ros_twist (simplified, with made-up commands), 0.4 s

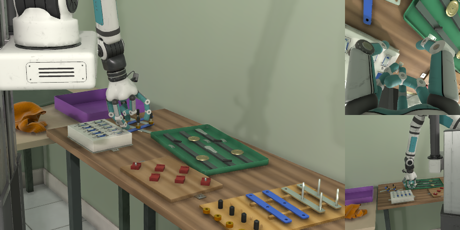R 254 448 82, 22 4 -97, 6 -100 -2, 49, tips 0 -59 147, 56 -18 146, -12 -17 94, -10 14 147, -16 -6 147. Camera 193 -1296 634, 11 95 -29, 99 -11 1

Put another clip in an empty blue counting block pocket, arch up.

twist: {linear: {x: -0.220, y: 0.156, z: -0.015}, angular: {x: 0.08, y: -0.02, z: 0.26}}
gripper: {position: 0.048}
thumb: {thumb_x: 0.000, thumb_y: 0.000, thumb_z: 0.000}
index: {index_x: 0.000, index_y: 0.000, index_z: 0.000}
middle: {middle_x: 0.000, middle_y: 0.000, middle_z: 0.000}
ring: {ring_x: 0.000, ring_y: 0.000, ring_z: 0.000}
little: {little_x: 0.000, little_y: 0.000, little_z: 0.000}
